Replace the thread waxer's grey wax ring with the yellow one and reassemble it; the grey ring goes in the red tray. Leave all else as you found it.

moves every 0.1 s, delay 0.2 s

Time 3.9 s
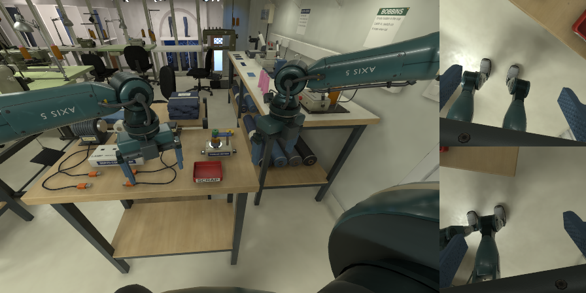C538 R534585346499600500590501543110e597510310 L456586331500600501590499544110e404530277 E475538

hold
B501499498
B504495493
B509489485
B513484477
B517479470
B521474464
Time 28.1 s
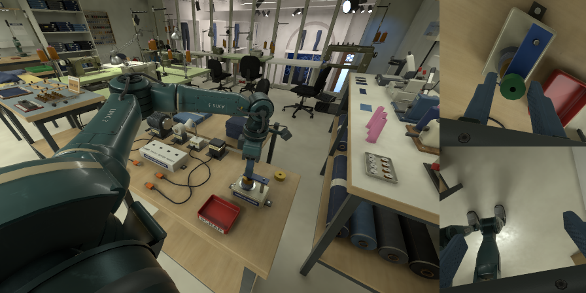C535 R617585242500600501575501434110e608511170 L521598357500600500472500404036e447536350 E542535

L500501499499556500500
L500501500499558500500
L500500500499558500500e500500500
L500500500499558500500
L500500500499559500500
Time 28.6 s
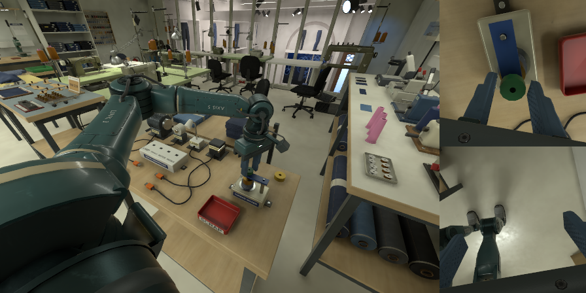C535 R617586242500600501575501434110e608511170 L521599357500600500408500462036e447537350 E542535

L500501500499559500500
L500500500499559499500e499500500
L499500500499558499500
L499500500500558500500
L500501500500559500500
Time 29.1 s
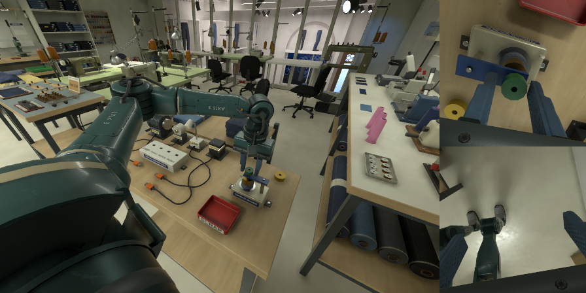C535 R617586242500600501575501434110e608511170 L521600357500600500423500564036e447538350 E542535

L501500500499559500500
L500500500499558500500e501499500
L500500500499558500500
L500500500499558499500
L500500500499558499500
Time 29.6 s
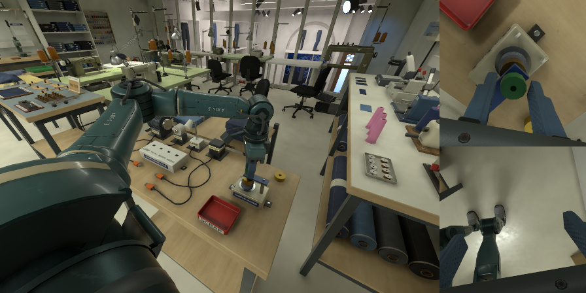C535 R617586242500600501575501434110e608511170 L521600357500600500511500599036e447539350 E542535

L500501500499558500500e500500500
L500501500499559500500
L500500500499558500500
L499500500499558500500
L500500500499559500500e500499500
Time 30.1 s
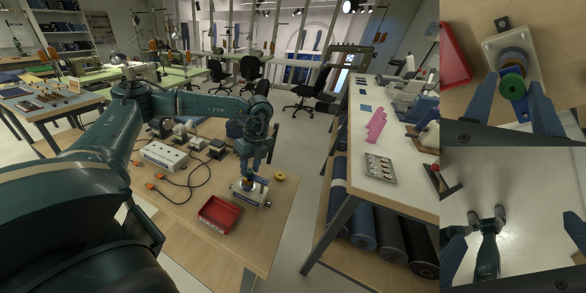C535 R617586242500600501575501434110e608511170 L521600357500600500593500536036e447539350 E542535

L500500500500559500500
L501500500500554499500
L500500500499534500500
hold
L500501500500502500500
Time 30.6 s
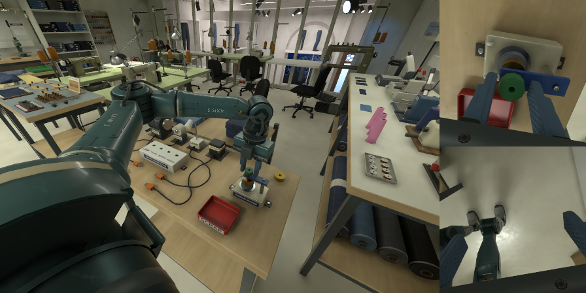C535 R617586242500600501575501434110e608511170 L521600357500600500576500435036e446540350 E542535

hold
L500500500
L500500500500499500464
hold
L500500500500500500500
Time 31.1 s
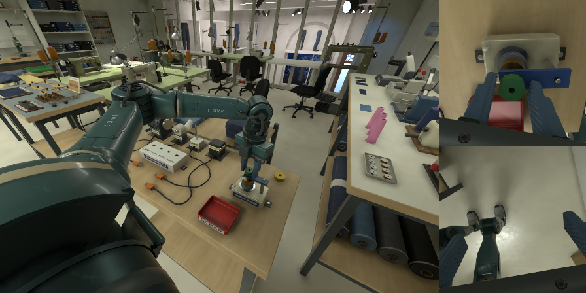C535 R617586242500600501575501434110e608511170 L521600357500600500569500428036e447541350 E542535

hold
L500500499500496500500
L500499499500476500500
L500499499500454500500e502498500
L501498499501444500500
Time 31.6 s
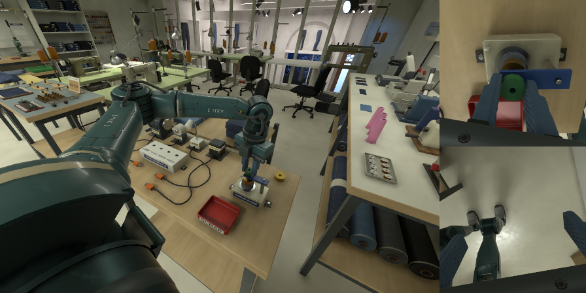C535 R617586242500600501575501434110e608511170 L521600357500600500571500429026e447541350 E542535

L501498499501441500500
L501498499501442500500e502497500
L501498499501442501500
L501498499501441500500
L501498499500441500500
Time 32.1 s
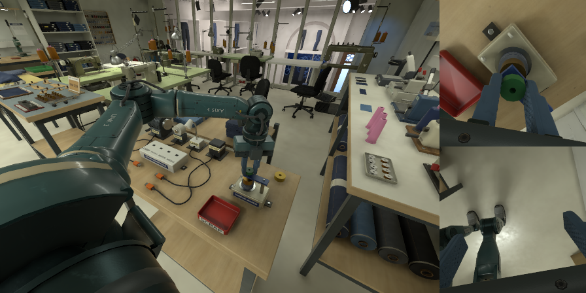C535 R617586242500600501575501434110e608511170 L521600357500600500598500519026e447540350 E542535

L501498499500442500500e501497500
L501498499501441500500
L501498499501442500500
L501498499501442500500e501498500
L501498500501441500500
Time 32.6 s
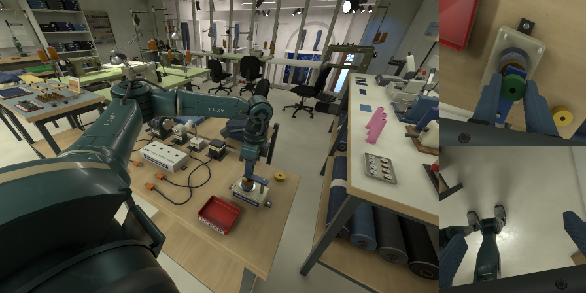C535 R617586242500600501575501434110e608511170 L521601357500600500517500598026e447539350 E542535

L501498500501442500500
L501498500501442500500e499495499
L501497499501441501500
L501497499501441501500
L501497499501442501500
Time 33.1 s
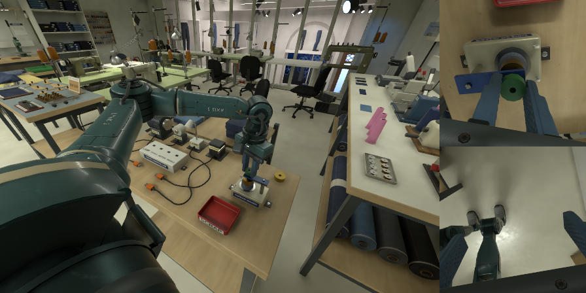C535 R617586242500600501575501434110e608511170 L521600357500600499428501569026e447538350 E542535

L501497499501442500500
L501497499501441500500
L501497499501441501500e501495500
L501497499501442501500
L501497499501442500500
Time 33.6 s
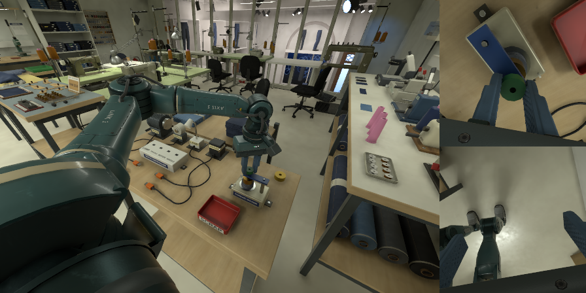C535 R617585242500600501575501434110e608511169 L521599356500600500409500458025e447537349 E542535

L501497499501445500500
L501497500501465500500
hold
hold
hold
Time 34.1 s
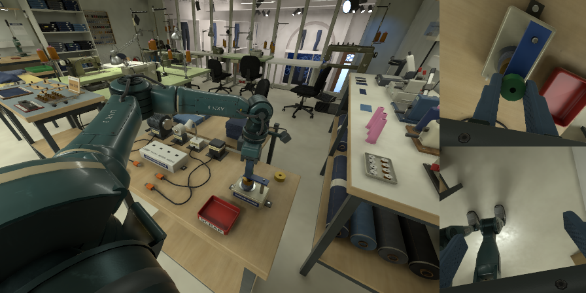C535 R617586242500600501575501434110e608511170 L521600356500600499471499404025e447537349 E542535

L501497500501500500511
hold
hold
hold
L499501500500513500500
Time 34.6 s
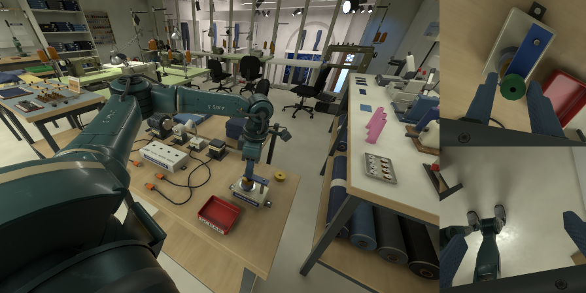C535 R617586242500600501575501434110e608511170 L521599357500600500472500404036e447537350 E542535

L499501499499536500500e501499500
L499501500499552500500
L500500500499557500500
L500500500499558500500
L500500500499559500500e500501500
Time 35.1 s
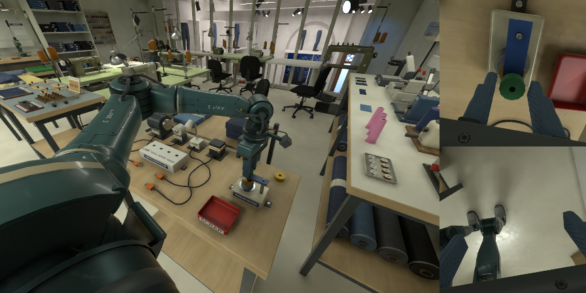C535 R617586242500600501575501434110e608511170 L521600357500600500432500426036e447537350 E542535

L500500500500558499500
L500500500500558499500
L500500500499559500500e500500500
L500501500499559500500
L500501500499559500500
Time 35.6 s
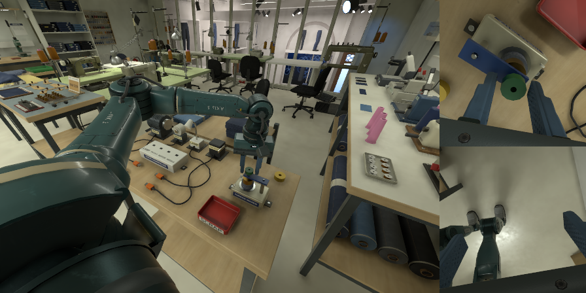C535 R617586242500600501575501434110e608511170 L521599357500600500407500536036e447538350 E542535

L500500500499558500500
L500500500500558500500e500499500
L500500500500558499500
L500500500499559500500
L500501500499558500500
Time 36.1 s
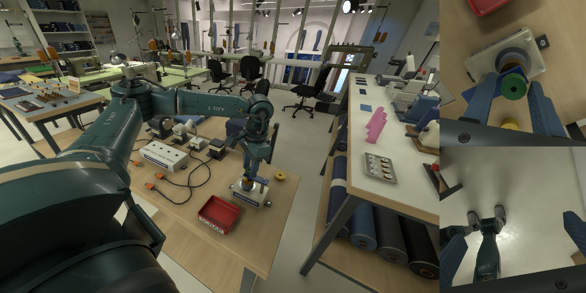C535 R617586242500600501575501434110e608511170 L521600356500600500478500598036e447538350 E542535

L501500500499558500500
L500501500499559500500e501499500
L500500500499558500500
L500500500499558500500
L500501500499559500500
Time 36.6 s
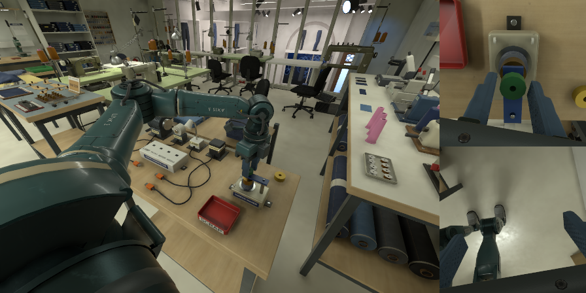C535 R617586242500600501575501434110e608511170 L521600357500600500577500564036e447539350 E542535

L499501500499559500500
L500500500499558499500e500500500
L500500500499558500500
L500500500500545500500
L500500500500522500500
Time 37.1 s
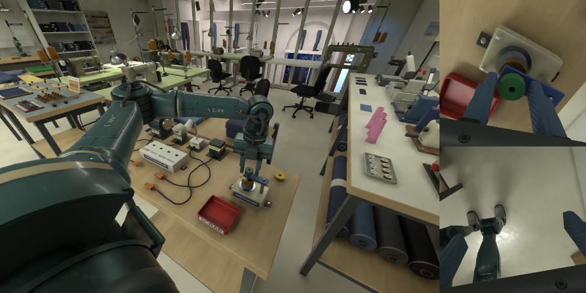C535 R617586242500600501575501434110e608511170 L521600356500600500592500462036e447540350 E542535

hold
hold
hold
L500500500500500500464
hold
hold
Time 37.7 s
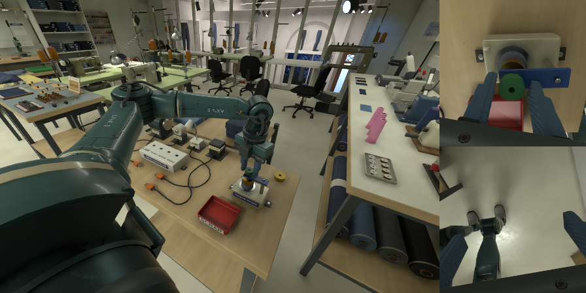C535 R617586242500600501575501434110e608511170 L521600357500600500569500428036e447541350 E542535

hold
hold
hold
L501500499500487500500
L501499499500464500500e501498500
L501499499500447500500
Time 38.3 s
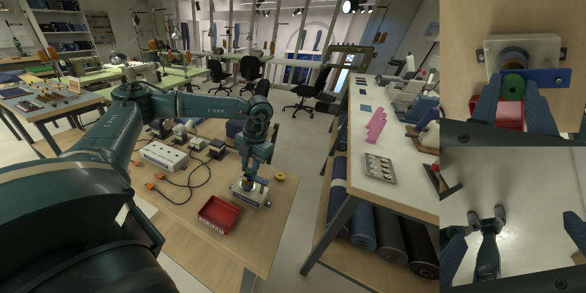C535 R617586242500600501575501434110e608511170 L521600357500600500569500428027e447541350 E542535

L501499499501442500500
L501499500501441500500e501497500
L501499500501441500500
L501498499501441500500
L501498499501441501500
